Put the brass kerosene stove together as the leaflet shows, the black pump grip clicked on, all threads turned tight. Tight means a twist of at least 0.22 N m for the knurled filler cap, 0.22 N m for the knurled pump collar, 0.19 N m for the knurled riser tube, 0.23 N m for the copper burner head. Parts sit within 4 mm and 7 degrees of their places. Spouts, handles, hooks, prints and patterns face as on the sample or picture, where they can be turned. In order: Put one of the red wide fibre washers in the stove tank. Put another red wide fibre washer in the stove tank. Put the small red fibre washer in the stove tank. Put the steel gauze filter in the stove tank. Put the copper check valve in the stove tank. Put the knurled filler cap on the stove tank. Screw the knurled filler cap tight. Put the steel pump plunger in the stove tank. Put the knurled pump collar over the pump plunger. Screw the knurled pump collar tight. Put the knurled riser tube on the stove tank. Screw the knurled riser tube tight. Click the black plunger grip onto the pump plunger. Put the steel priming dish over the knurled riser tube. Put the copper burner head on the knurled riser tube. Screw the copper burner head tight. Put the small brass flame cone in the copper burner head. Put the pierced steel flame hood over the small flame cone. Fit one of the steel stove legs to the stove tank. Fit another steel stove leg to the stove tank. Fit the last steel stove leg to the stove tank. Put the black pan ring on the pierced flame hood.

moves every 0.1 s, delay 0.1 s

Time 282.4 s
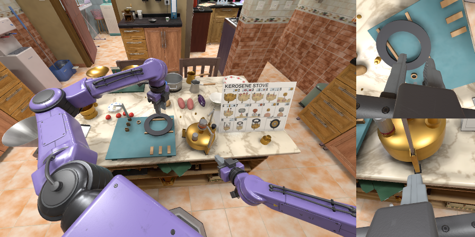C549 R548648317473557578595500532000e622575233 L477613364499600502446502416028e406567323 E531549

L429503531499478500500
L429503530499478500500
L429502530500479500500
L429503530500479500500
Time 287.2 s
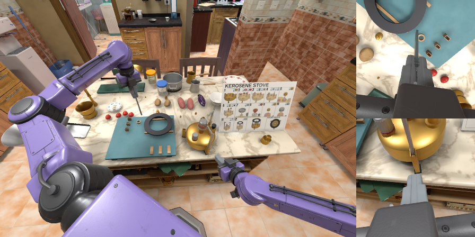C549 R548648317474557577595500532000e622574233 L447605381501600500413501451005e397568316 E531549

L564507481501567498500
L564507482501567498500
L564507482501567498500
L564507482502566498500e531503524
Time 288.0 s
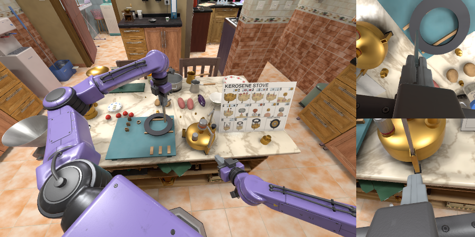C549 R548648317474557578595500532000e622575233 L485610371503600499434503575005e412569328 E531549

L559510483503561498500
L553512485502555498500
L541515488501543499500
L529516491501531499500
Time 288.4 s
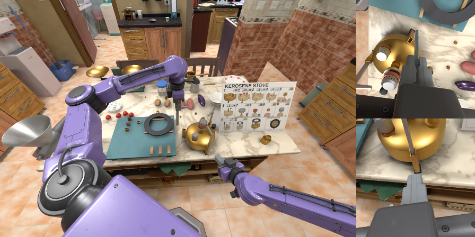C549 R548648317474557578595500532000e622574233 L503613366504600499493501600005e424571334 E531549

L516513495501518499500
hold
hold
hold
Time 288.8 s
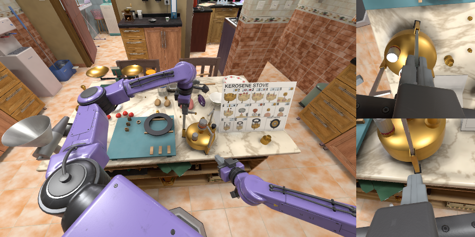C549 R548648317473557578595500532000e622574233 L510617363505600499520500598005e429574336 E531549

hold
hold
L500501500
L500503500
L500505500
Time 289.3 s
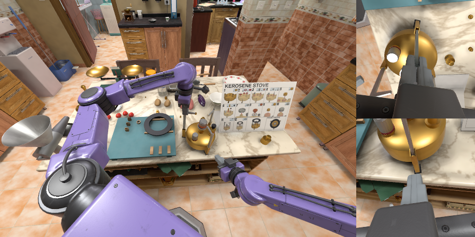C549 R548648317473557578595500532000e622574233 L510618363505600499521500598005e429574336 E531549

L501506500
L501507500
L501507499
L500507499
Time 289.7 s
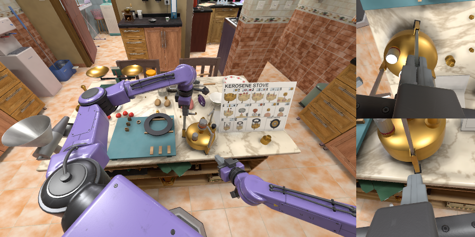C549 R548648317473557578595500532000e622574233 L511620363505600499521500598005e429575336 E531549

L500507500
L499507500
L500507500
L500507500
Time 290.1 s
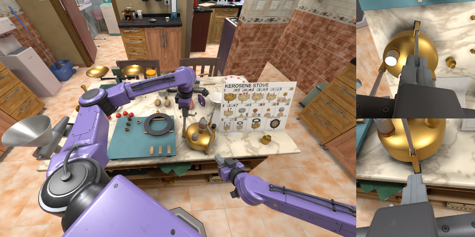C549 R548648317473557578595500532000e622574233 L511622363505600499521500598005e429576336 E531549

L500507500
L500507500e499507499
L500507500
L500507500
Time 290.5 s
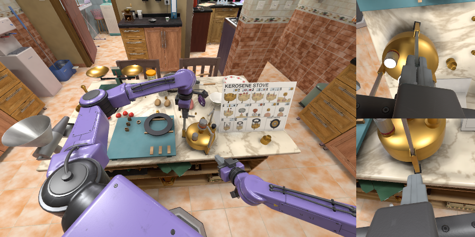C549 R548648317473557578595500532000e622574233 L511624363505600499521500598005e429577336 E531549

L500507500
L500507500
L500507499
L500506499
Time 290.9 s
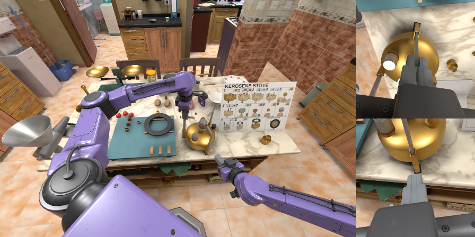C549 R548648317473557578595500532000e622575233 L511627363505600499521500598005e429579335 E531549

hold
hold
hold
hold
L500500500500500500517
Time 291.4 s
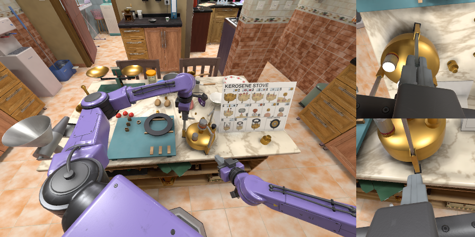C549 R548648317473557578595500532000e622575233 L511628363505600499521500598005e429579335 E531549

hold
hold
hold
L500498500
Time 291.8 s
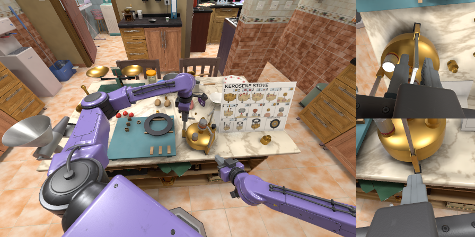C549 R548648317473557578595500532000e622575233 L511628363505600499521500598022e429579335 E531549

L500491500
L499482500500499500500
L496474502499493500503
L491471505499483500507
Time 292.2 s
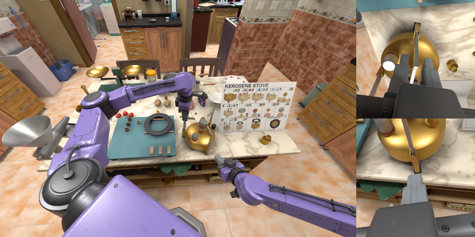C549 R548648317473557578595500532000e622575233 L511626363505600499520500598022e429578335 E531549

L485476509499470501500
L479485513498457502504e489487497
L475495516498447502500e488493496
L472501517498442502505
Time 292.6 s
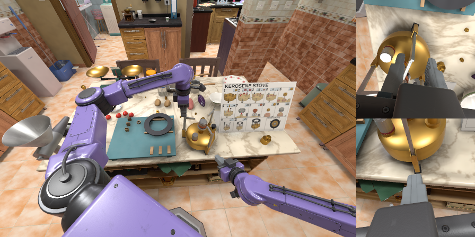C549 R548648317473557578595500532000e622575233 L507619366505600499497501600033e427574335 E531549

L471505518498439502500
L470508518499438503505
L470511518499438503500
L471516518499440503503
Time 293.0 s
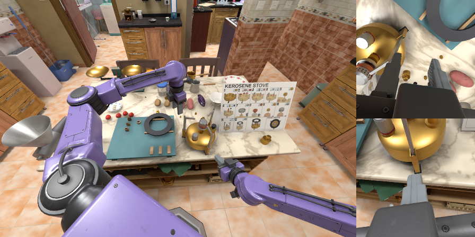C549 R548648317473557578595500532000e622574233 L499619371503600499440502580043e423572333 E531549

L473525517500443502500e487503495
L476534515500449502500e491508495
L482543511500461501500e494513497
L488549507500475501500e497515498
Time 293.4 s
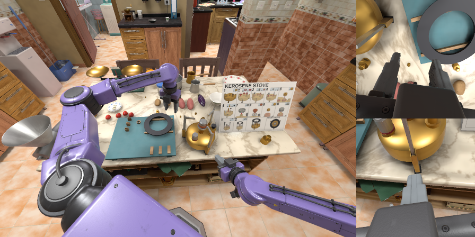C549 R548648317473557578595500532000e622574233 L491625376501600500405501532046e419571332 E531549

L494552503
L497552501
L499544500
L500535500
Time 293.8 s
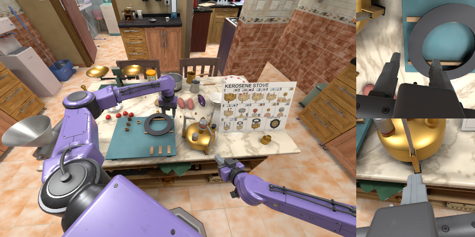C549 R548648317474557578595500532000e622574233 L488638378500600500401500511046e419576332 E531549

L500522499
hold
hold
L500501500
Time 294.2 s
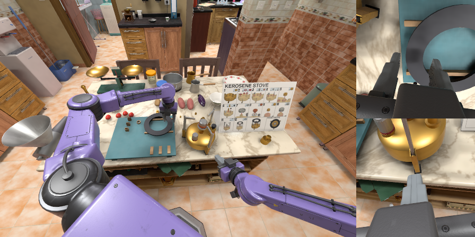C549 R548648317474557578595500532000e622574233 L488649378500600500401500511046e419578332 E531549

hold
hold
L500507500
L500515501
L500523501
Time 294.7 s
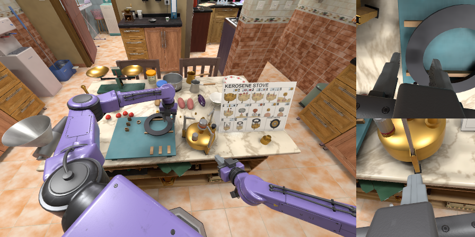C549 R548648317473557578595500532000e622574233 L488650378500600500401500511046e419578332 E531549

L500526501500499500500
L500525500
L500522500
L500515500
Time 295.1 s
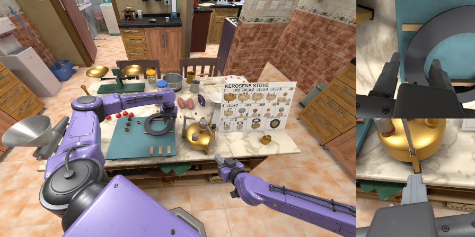C549 R548648317474557577595500532000e622574233 L488658378500600500401500510046e421580332 E531549

hold
hold
hold
L500501500
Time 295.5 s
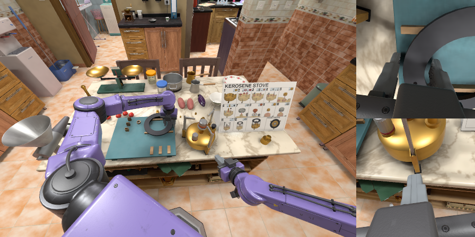C549 R548648317473557578595500532000e622574233 L488661378500600500401500510046e422582332 E531549

L500501500500500500476
hold
L500500500
Le499503499
hold
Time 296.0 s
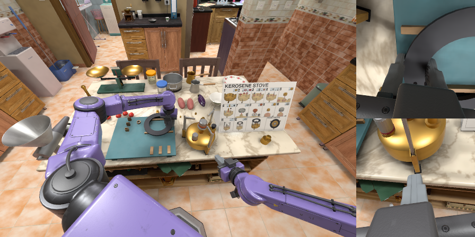C549 R548648317473557578595500532000e622574233 L488661378500600500401500510033e422582332 E531549

hold
hold
hold
hold
L500491500
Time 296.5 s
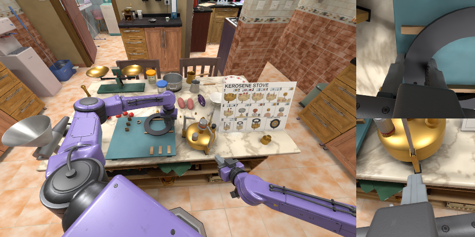C549 R548648317473557578595500532000e622574233 L488661378500600500401500510033e421582332 E531549

L500482500
L500467500
L500456499
L500446499
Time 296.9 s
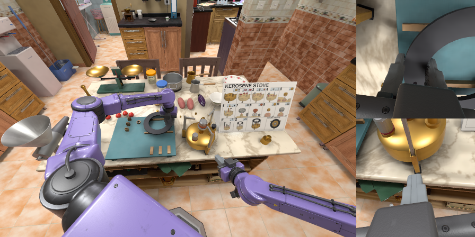C549 R548648317473557577595500532000e622574232 L488656378501600500401501510033e421581331 E531549

L500442499e493483498
L500440500e494485498
L501440500
L506441498
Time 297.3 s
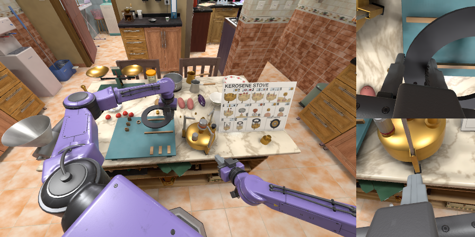C549 R548648317473557577595500532000e622574233 L488639378501600500400501510033e418576331 E531549

L513442495
L528449490
L542458486
L556471481e539489515
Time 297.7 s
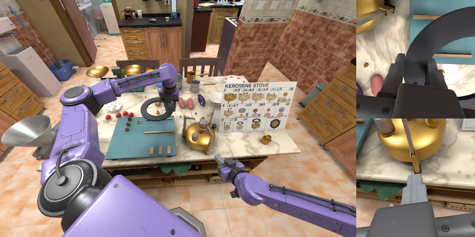C549 R548648317474557578595500532000e622574233 L492623376501600500400501510033e420571332 E531549

L565481479
L570488477
L572493475
L573494475
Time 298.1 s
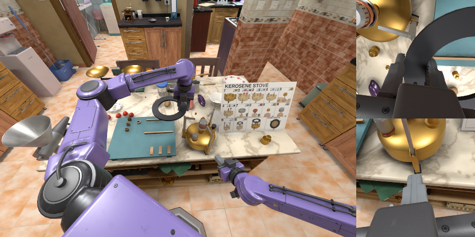C549 R548648317474557577595500532000e622575233 L511618370500600499401500510033e432568336 E531549

L573494475e561495505
L573494475
L571496476
L567499477
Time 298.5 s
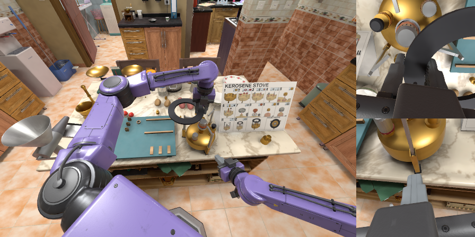C549 R548648317474557577595500532000e622574233 L532616363500600499401500510033e450565339 E531549

L559503479e555501491
L545507484
L531510489
L517509494
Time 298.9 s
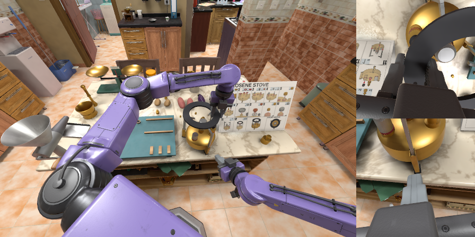C549 R548647317474557578595500532000e621574233 L549617357500600500401500510033e467565337 E531549

hold
hold
hold
hold
hold
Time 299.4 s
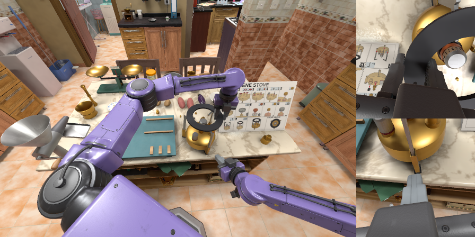C549 R548647317473557578595500532000e622574233 L553619356501600500401501510033e471566336 E531549

hold
hold
hold
L499498499
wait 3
L499501500
L499503500500501502500
L499506500
L499507499
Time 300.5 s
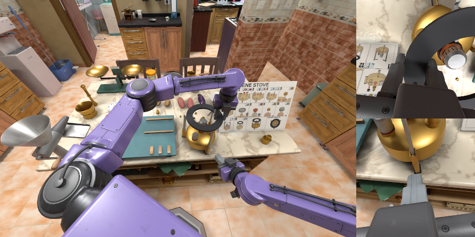C549 R548647317473557577595500532000e622574233 L553620356500600500401500511033e471566336 E531549

L500507499
L500507499
L499506499
L499506500
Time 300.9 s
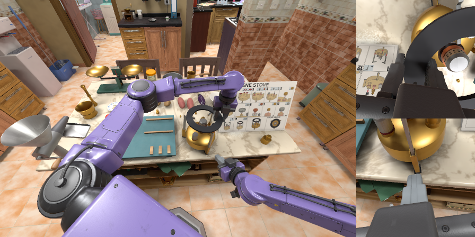C549 R548647317473557577595500532000e622574233 L553622356500600499401500511033e471567336 E531549

L499504500
hold
hold
hold
R500500500500500500540 L500500499500500500514
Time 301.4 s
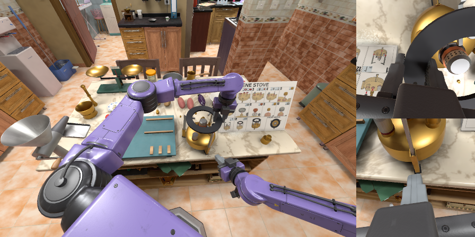C549 R548647317473557578595500532000e622574233 L553624356500600500401500511033e471568336 E531549

R500500500500500500540
R500500500500500500540
R500500500500500500530
hold
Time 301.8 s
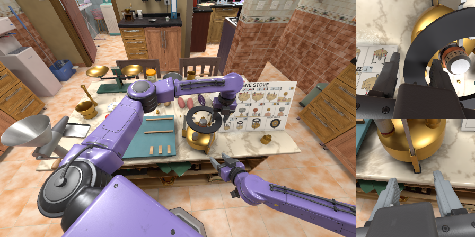C549 R548647318473557578595500532056e622574233 L553624356500600500401500511047e471568336 E531549

hold
L499495500
L499486500
L496475497
L491467492e488485502
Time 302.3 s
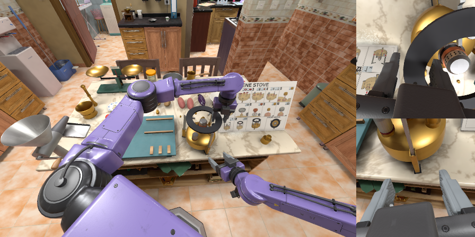C549 R548647318473557577595500532070e622574233 L552623356500600500401500511047e471567336 E531549

L482466483500500500506
L472470475
L463478467500500500509
L456484462e452489505
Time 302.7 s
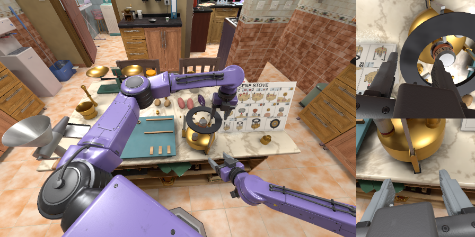C549 R548648318473557577595500532070e621574233 L550615354500600500401500511053e466563337 E531549

L453488459500500500505
L451490457
L453492458499500501504
L455493460
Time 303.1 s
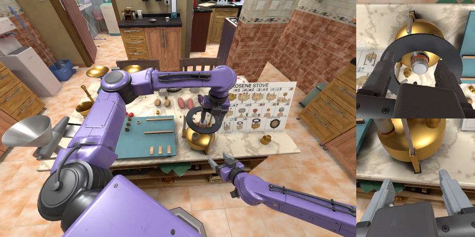C549 R548648318473557577595500532070e622575233 L536610342501600501401501511064e452560338 E531549

L462494466e465496496
L470495473e472497496
L479497481
hold
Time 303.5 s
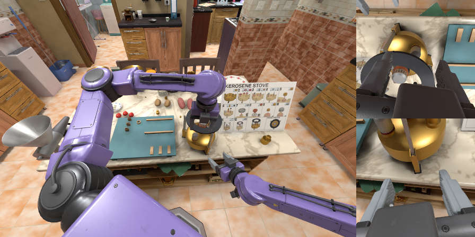C549 R548648318473557578595500532070e622575233 L524608331501600501401500511068e440558337 E531549

L494500494500500500503
L498500498
L500500500500500500500
L500500500
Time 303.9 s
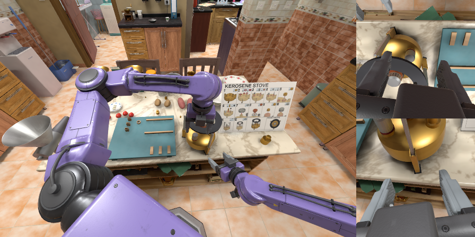C549 R548648318473557577595500532070e622575233 L521608328500600500401500511071e437558336 E531549

hold
hold
hold
hold
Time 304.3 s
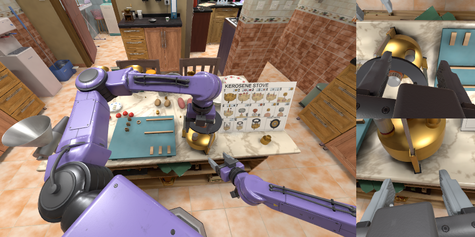C549 R548648318473557577595500532070e622574233 L521608328500600500401500511071e437557336 E531549

hold
hold
hold
hold
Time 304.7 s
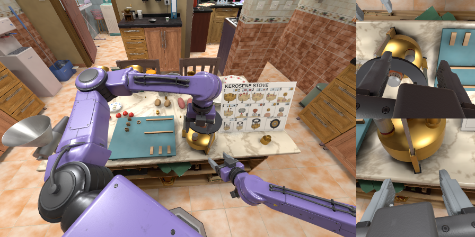C549 R548648318473557578595500532070e622575233 L521608328500600500401500511071e437557336 E531549

done
